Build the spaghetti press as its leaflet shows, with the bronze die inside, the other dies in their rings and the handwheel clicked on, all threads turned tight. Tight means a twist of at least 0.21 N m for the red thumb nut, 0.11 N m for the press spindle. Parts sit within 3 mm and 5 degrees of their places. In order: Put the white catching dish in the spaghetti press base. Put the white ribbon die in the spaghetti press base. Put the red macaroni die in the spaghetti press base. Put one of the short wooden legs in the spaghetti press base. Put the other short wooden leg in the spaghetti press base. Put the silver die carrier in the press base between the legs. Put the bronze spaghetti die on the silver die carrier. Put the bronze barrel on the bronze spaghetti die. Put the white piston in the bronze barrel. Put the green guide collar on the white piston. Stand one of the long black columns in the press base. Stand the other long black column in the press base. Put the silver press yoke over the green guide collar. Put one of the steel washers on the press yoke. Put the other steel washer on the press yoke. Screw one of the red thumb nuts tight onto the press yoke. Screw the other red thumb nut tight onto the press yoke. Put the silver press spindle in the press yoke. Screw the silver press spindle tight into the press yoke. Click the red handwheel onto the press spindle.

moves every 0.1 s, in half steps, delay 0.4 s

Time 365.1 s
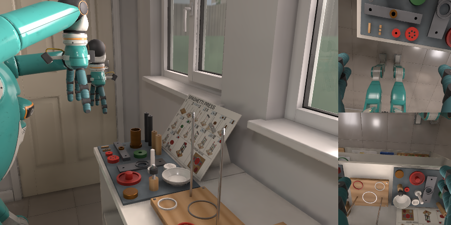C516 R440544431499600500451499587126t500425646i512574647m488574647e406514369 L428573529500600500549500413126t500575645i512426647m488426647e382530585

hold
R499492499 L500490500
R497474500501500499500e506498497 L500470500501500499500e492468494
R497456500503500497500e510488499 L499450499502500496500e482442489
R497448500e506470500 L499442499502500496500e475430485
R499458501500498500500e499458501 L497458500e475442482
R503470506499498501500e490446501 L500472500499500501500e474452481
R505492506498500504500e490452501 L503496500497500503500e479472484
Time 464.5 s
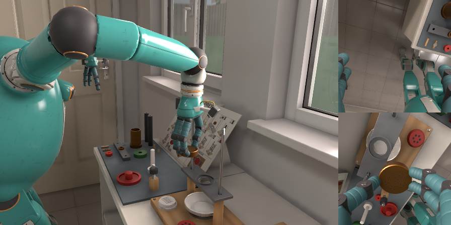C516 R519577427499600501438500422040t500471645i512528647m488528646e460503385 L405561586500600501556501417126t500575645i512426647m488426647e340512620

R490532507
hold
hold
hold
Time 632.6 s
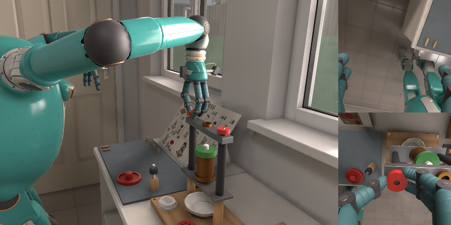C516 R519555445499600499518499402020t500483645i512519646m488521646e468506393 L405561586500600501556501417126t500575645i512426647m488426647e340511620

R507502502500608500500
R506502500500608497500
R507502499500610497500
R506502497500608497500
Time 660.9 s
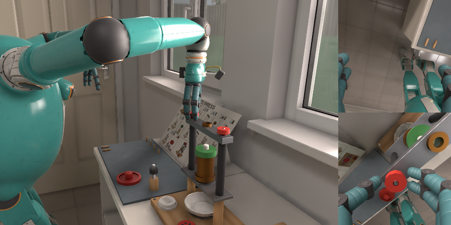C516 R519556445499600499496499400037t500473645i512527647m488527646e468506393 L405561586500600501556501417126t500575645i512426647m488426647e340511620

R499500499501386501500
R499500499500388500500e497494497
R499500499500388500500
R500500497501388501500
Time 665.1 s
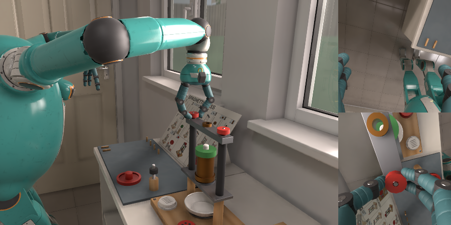C516 R519557444499600499401499516022t500481644i512516646m488525648e468505393 L405561586500600501556501417126t500575645i512426647m488426647e340510620

Rm500470487
hold
R503500500499506499500
R503500500499538499500
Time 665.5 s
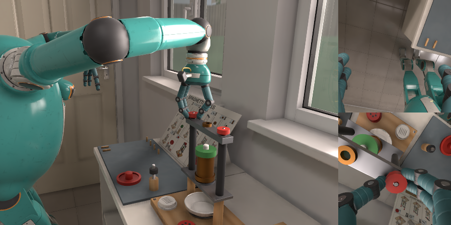C516 R519557444499600499421499562021t500481644i512517646m488523648e467505393 L405561586500600501556501417126t500575645i512426647m488426647e340511620

R501500499499572499500
R501500499499590499500
R503500500499588499500
R503500500499556499500
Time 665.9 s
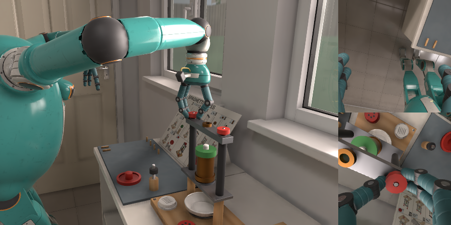C516 R519557444499600499425500566021t500481644i512517646m488523648e467505392 L405561586500600501556501417126t500575645i512426647m488426647e340510620

R504500499497524497500
Rt500525488i500483493m500468486
hold
R507500499499504499500t500519491i500487495m500475490
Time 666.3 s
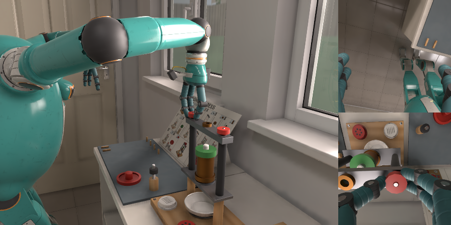C516 R518557444498600500473499596022t500481644i512516646m488524648e467505392 L405561586500600501556500417126t500575645i512426647m488426647e340510620

Rt500507498i500496499m500491498
R507498499t500499500i500501500m500501500
Rt500498500i500502500m500502500
R504494499t500497500i500502500m500503500
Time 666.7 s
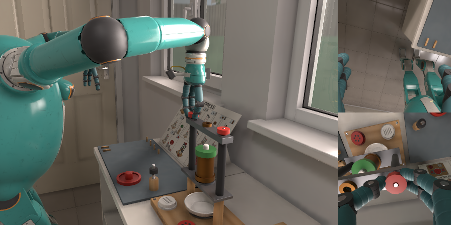C516 R518557444499600500477500597022t500481644i512516646m488524648e467505392 L405561586500600501556500417126t500575645i512426647m488426647e340511620

R504478502t500496500i500503499m500504500
R500458503499498499500t500493500i500510499m500505499
R484442509499486499500t500493501i500510499m500502499
R467440517500472500500i500507500
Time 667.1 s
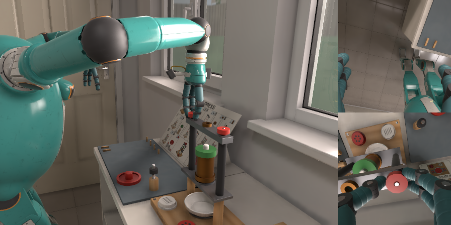C516 R518556444499600499478500598027t500479645i512520647m488527648e467505392 L405561586500600501556501417126t500575645i512426647m488426647e340511620

R452456525500458500500i500502500
R446482531499446501500
R445512532499440501500t500499500m500499500e492492497
R446532531501438501500
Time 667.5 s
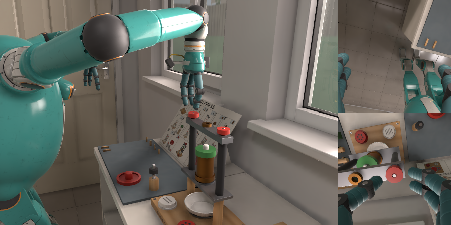C516 R515545446500600499469501595041t500472645i512530646m488530647e467503393 L405561586500600501556501417126t500575645i512426647m488426647e340510620

R449546528501436501500
R457552524501436501500
R464564520500436503500
R470568517501436501500
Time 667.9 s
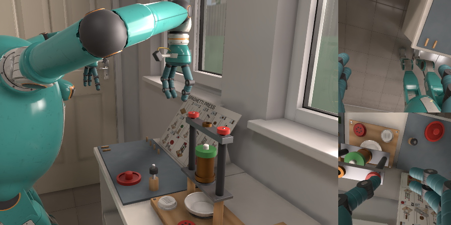C516 R504546453500600499432501574042t500470646i512530646m488529647e466502392 L405561586500600500556501417126t500575645i512426647m488426647e340511620

R475568515501436501500
R478568509501436501500
R480570508501436501500
R483572508501436501500
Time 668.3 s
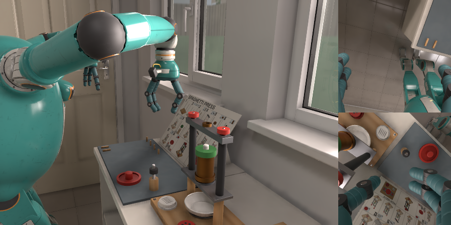C516 R496561458500600499404501528042t500470646i512530646m488529647e466503391 L405561586500600501556501417126t500575645i512426647m488426647e340511620

R487574507500436500500
R487574504500438500500
R486576502503442500500
R487578504503450500500e511518509
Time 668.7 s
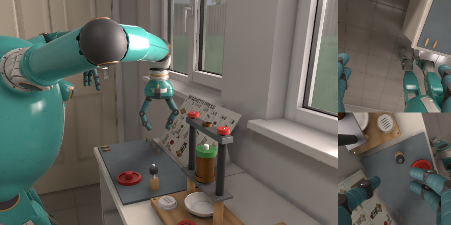C516 R492574460500600499401500487042t500470646i512530646m488529647e467507391 L405561586500600501556501417126t500575645i512426647m488426647e340511620

R490566501500468500500e512520510
R494546503500484500500e510518507
R496528501
R500506500
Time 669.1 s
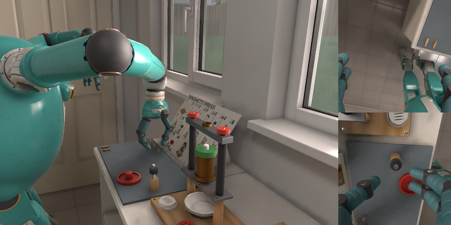C516 R490591460500600499415500447042t500470646i512530646m488529647e469512393 L405561586500600501556501417126t500575645i512426647m488426647e340511620

hold
hold
R503516503503502500500
R503532506
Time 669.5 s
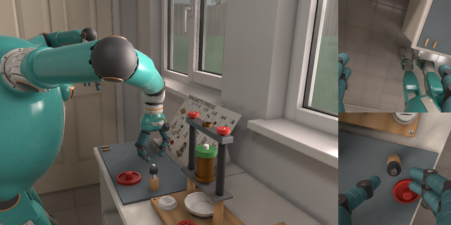C516 R489598460500600499419500441042t500470646i512530646m488529647e471514394 L405561586500600501556501417126t500575645i512426647m488426647e340511620

R501544504
R501546501
R500542500
R500532500
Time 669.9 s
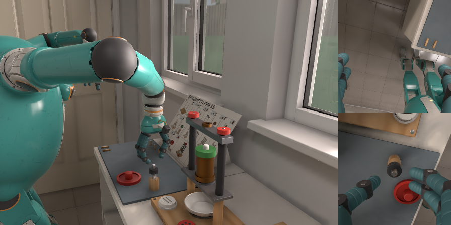C516 R489601461500600500419500442042t500470646i512530646m488529647e471516394 L405561586500600501556501417126t500575645i512426647m488426647e340511620

R500518500
hold
hold
hold
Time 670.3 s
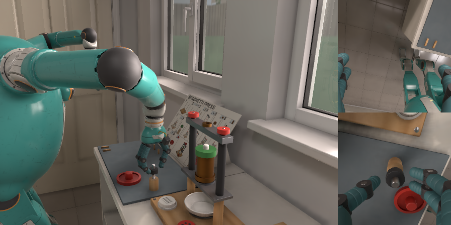C516 R489610461500600500419500441042t500470646i512530646m488529647e473520396 L405561586500600501556501417126t500575645i512426647m488426647e340511620

Rt500505500i500496501m500494500
hold
Rt500505500i500495500m500494500
Rt500505500i500494500m500494500
Rt500505500i500494500m500494500
Rt500505500i500494500m500494500
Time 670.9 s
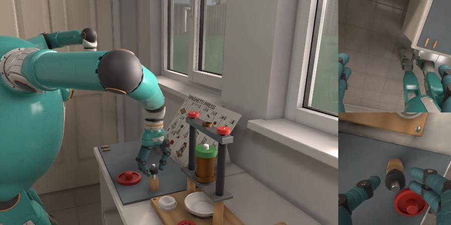C516 R489611461500600500419500442038t500472646i512528647m488526647e473521396 L405561586500600501556501417126t500575645i512426647m488426647e340511620

Rt500503500i500494500m500497500
Rt500500499i500494500m500499500
Rt500502499i500499499m500497499
Rt500513496i500492497m500489496
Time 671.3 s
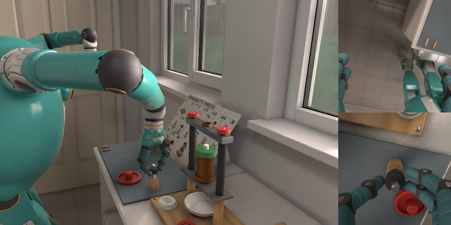C516 R489611461500600500419500442026t500478646i512521647m488520647e473521396 L405561586500600501556501417126t500575645i512426647m488426647e340511620

Rt500524491i500485494m500482493
Rt500523490i500484494m500482493
R500488500m500481493
R500466500t500522490i500483493m500480492
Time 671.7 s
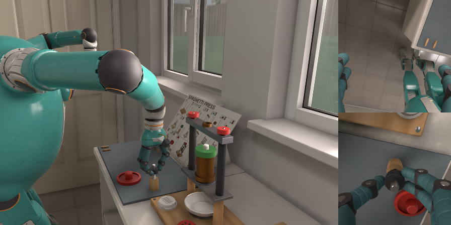C516 R489611461500600500419500442024t500478646i512518647m488519647e473521396 L405561586500600501556501417126t500575645i512426647m488426647e340511620

R500440500
R500418497500496500500t500522490i500482493
R499406490500482500500t500525488i500480492m500477491
R499406482500462500500t500528486i500478490m500475489
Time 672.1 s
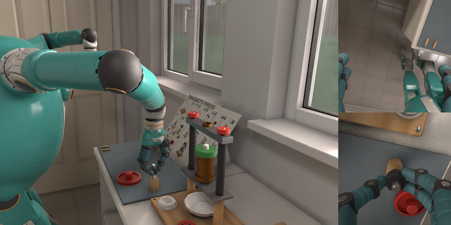C516 R489609461500600500419500441020t500481645i512518647m488519647e473519395 L405561586500600501556501417126t500575645i512426647m488426647e340511620

R495414474499444501500
R495424472499438501500
R497432470500436500500
R500436467500434500500
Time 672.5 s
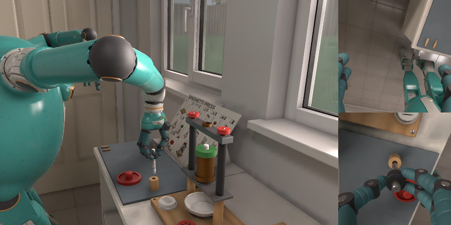C516 R489589459501600501428501431020t500481645i512517646m488518647e468510391 L405561586500600501556501417126t500575645i512426647m488426647e340511620

R503438465499434501500
R508438465499434501500
R514440465500434500500
R524440464499434499500
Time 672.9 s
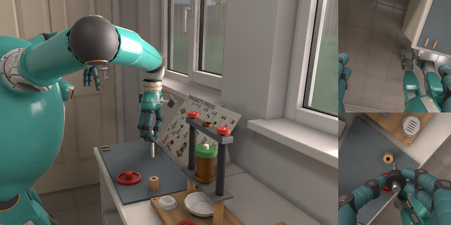C516 R488575454500600500462500408020t500481645i512517646m488518647e460502385 L405561586500600501556501417126t500575645i512426647m488426647e340511620

R531446463497434500500
R537450466499434501500
R544450468500434500500
R546450471500434500500
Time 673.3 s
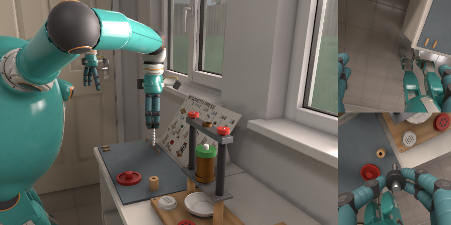C516 R491560445500600500516500401020t500481645i512517646m488518647e453498382 L405561586500600501556501417126t500575645i512426647m488426647e340511620

R546450473500434500500
R549450476500434500500
R553452478499434499500
R557458480497434500500
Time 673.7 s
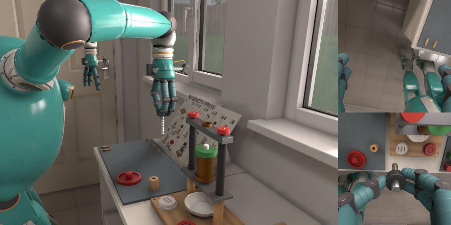C516 R498550438500600500555500417020t500481645i512517646m488518647e452497381 L405561586500600501556501417126t500575645i512426647m488426647e340511620

R562464481499440501500
R567470481500450500500e537510531
R561478484499464499500
R544488489499480499500
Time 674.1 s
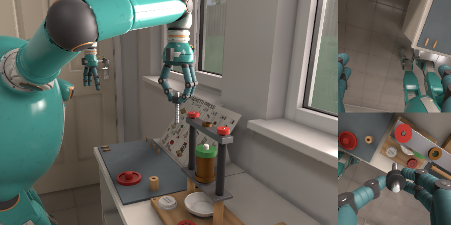C516 R509539433500600500588500452020t500481645i512517646m488518647e457499385 L405561586500600501556501417126t500575645i512426647m488426647e340511620

R530496491499490499500
R523496492
R516496496
R507498499
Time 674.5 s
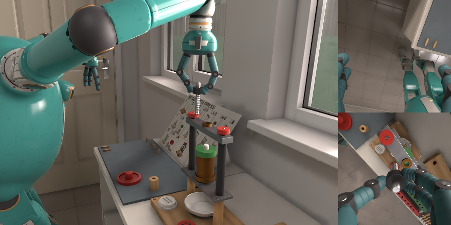C516 R521534429500600500598500483020t500481645i512517646m488518647e464501391 L405561586500600501556501417126t500575645i512426647m488426647e340511620

hold
hold
R500516497497500500500
R499530496
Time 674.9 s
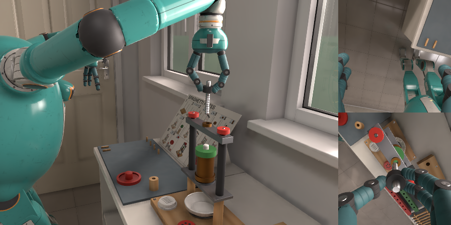C516 R525533428500600499599500485020t500481645i512517646m488518647e466502393 L405561586500600501556501417126t500575645i512426647m488426647e340511620

R499528496
R500518497
R500514500
R500516500
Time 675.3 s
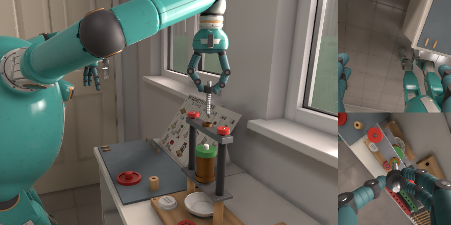C516 R526537427500600498599500485020t500481645i512517646m488518647e466502392 L405561586500600501556501417126t500575645i512426647m488426647e340511620

R500520500
R500520500
R499514499
hold
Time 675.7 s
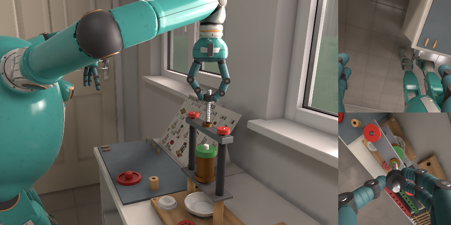C516 R526540427500600498599499485020t500481645i512517646m488518647e465502391 L405561586500600501556501417126t500575645i512426647m488426647e340511620

hold
hold
R501504499501512501500
R501504499503532503500
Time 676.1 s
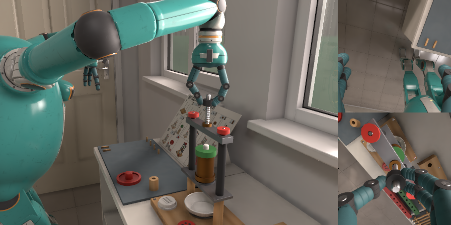C516 R525542427501600498599499485019t500481645i512517646m488518647e464502390 L405561586500600501556500417126t500575645i512426647m488426647e340511620

R503504500503562503500
R501504501501590501500
R501504501500606500500
R501504501499608499500
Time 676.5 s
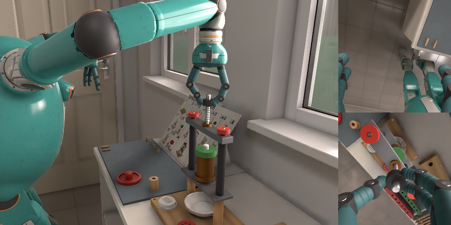C516 R526542427499600499595500470019t500481645i512517646m488518647e465503390 L405561586500600501556500417126t500575645i512426647m488426647e340511620

R503504503499608499500
R503504503500608500500
R504504502500608500500
R504504502499608499500
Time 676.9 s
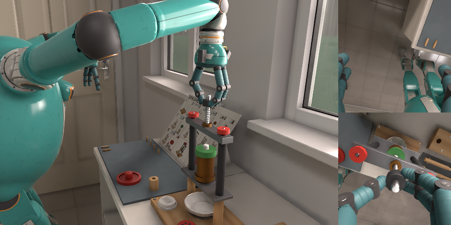C516 R526543427499600500557500418019t500481645i512517646m488518647e465503390 L405561586500600501556501417126t500575645i512426647m488426647e340511620

R504504502499608499500
R504504502500606500500e500494503
R504504502500608500500
R504504502499608499500
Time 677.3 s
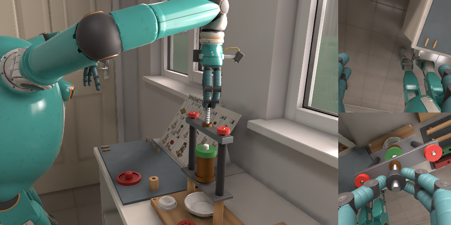C516 R526543427499600500482499402019t500481645i512517646m488518647e465503391 L405561586500600501556501417126t500575645i512426647m488426647e340511620

R504504502499608499500
R504504499499608499500
R504504499499608499500
R504504499499608499500
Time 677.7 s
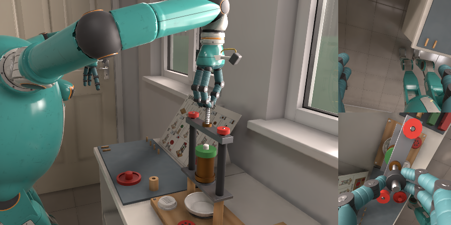C516 R526543427499600500418499443019t500481645i512517646m488518647e465502391 L405561586500600501556501417126t500575645i512426647m488426647e340511620

R504504499499608499500
R504504499499608499500
R503504500499608499500
R503504500499610499500
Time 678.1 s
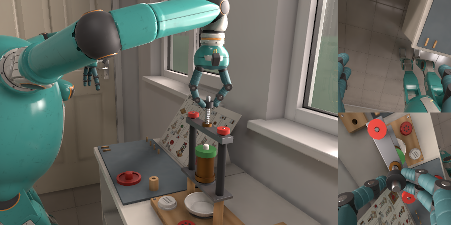C516 R526544426499600500402499518019t500482645i512518646m488518647e465502391 L405561586500600501556500417126t500575645i512426647m488426647e340511620

R501504499497608500500
R501504499497608500500
R501504499499608499500
R501504499499608499500
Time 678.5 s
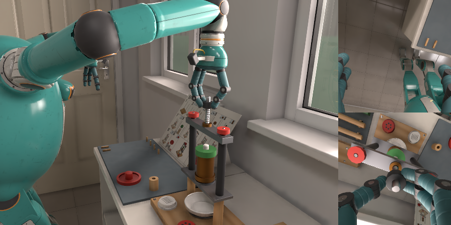C516 R526544426499600500452500588019t500481645i512517646m488518647e465502390 L405561586500600501556500417126t500575645i512426647m488426647e340511620

R501504499499608499500
R501504499499602501500e497492503
R501504499499564501500
R501502499500526500500
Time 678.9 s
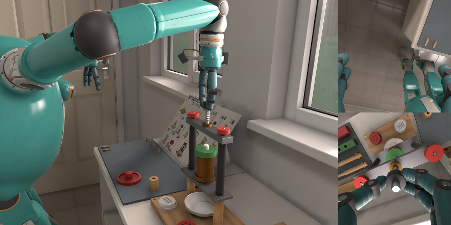C516 R526544426499600500518500598019t500481645i512517646m488518647e464502390 L405561586500600501556500417126t500575645i512426647m488426647e340511620

hold
hold
R501502499499498501500t500522491i500483494m500481493
R504502499499496501500t500508497i500494498m500493498
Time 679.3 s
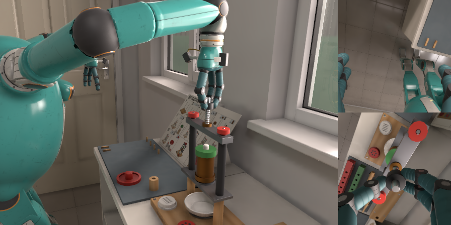C516 R526544426499600500562500579019t500481645i512517646m488518646e464501390 L405561586500600501556500417126t500575645i512426647m488426647e340511620

R504502499499486501500t500499500i500501500m500501500
R503502497500472500500t500498500i500502500m500502500
R503502497500440500500t500498500i500503500m500503500
R504502499500408500500t500497500i500504500m500504500
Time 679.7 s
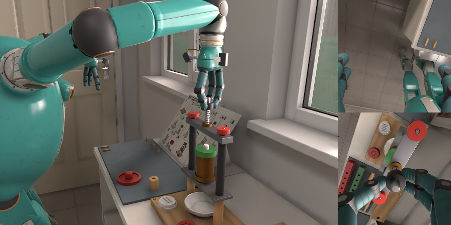C516 R526544426499600500561500579020t500480645i512517646m488518647e464501390 L405561586500600501556500417126t500575645i512426647m488426647e340511620

R503500500501392501500t500495500i500505500m500506500
R501500501501392501500t500496500i500505500
R501500501501392501500t500498500i500503500m500503500
R501500501501390501500i500501500m500501500
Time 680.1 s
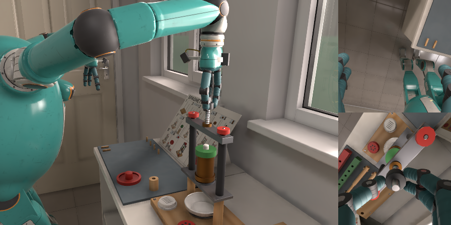C516 R526545426499600500513500599029t500477646i512523646m488522647e464502390 L405561586500600501556501417126t500575645i512426647m488426647e340511620

R501500501501390501500
R501500501501392501500
R501500501503390500500
R501500501503390500500
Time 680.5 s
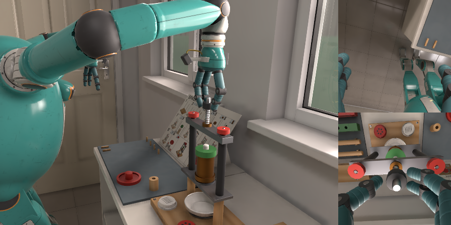C516 R527544426499600500446499584035t500474646i512526647m488526647e465502391 L405561586500600501556501417126t500575645i512426647m488426647e340511620

R499500501500390500500
R500500503500392500500
R500500503501392501500
R499500501501390501500
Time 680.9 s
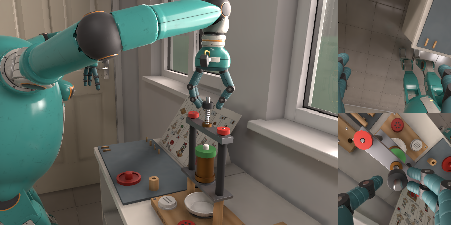C516 R527544427499600500400499509035t500474646i512526647m488526647e465503391 L405561586500600501556501417126t500575645i512426647m488426647e340511620

R499500501503390500500e496494498
R500502500503392500500
R499500499501392501500
R497502500500392500500
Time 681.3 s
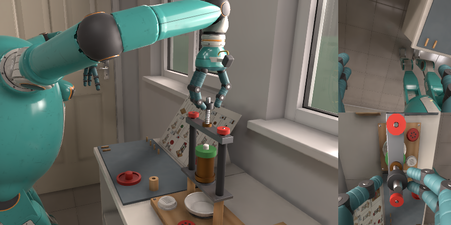C516 R527545427499600500425499434035t500474646i512526647m488526647e466503391 L405561586500600501556501417126t500575645i512426647m488426647e340511620

R499500501503390500500
R497500500501390501500
R497500500501392501500
R499500499501392501500
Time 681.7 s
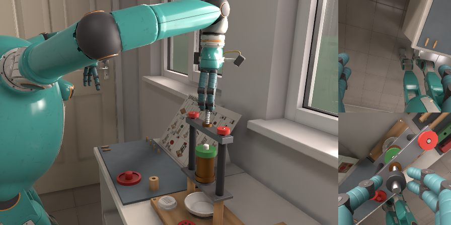C516 R526545427499600500485500401035t500474646i512526647m488526647e465503391 L405561586500600501556501417126t500575645i512426647m488426647e340511620

R499500499501390501500
R499500499503390500500
R499500499503392500500
R500500497500390500500
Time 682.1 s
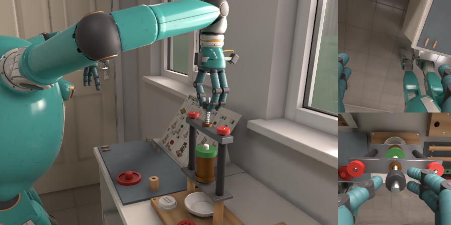C516 R526545427499600500561501421035t500474646i512526647m488526647e465503390 L405561586500600501556501417126t500575645i512426647m488426647e340511620

R501500499500390500500e499496501
R500500500501398501500
R500500500501436501500
hold
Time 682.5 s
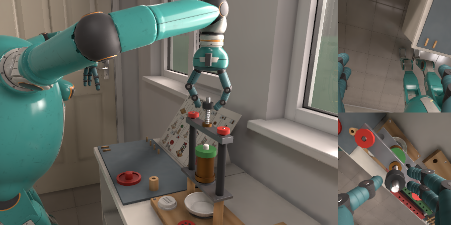C516 R526544427499600500599501489035t500474646i512526647m488526647e465503390 L405561586500600501556501417126t500575645i512426647m488426647e340511620

R500500500500496500500
R500500500
hold
Rt500504500i500496500m500495500
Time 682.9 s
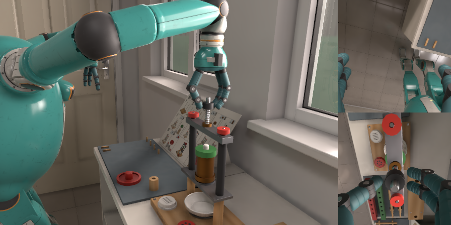C516 R526545426499600500593501537035t500474646i512526647m488526647e465503390 L405561586500600501556501417126t500575645i512426647m488426647e340511620

Rt500505500i500495500
Rt500505500i500495500m500495500
Rt500505500i500495500m500495500
Rt500501500i500495500m500495500
Rt500499500i500495500m500495500
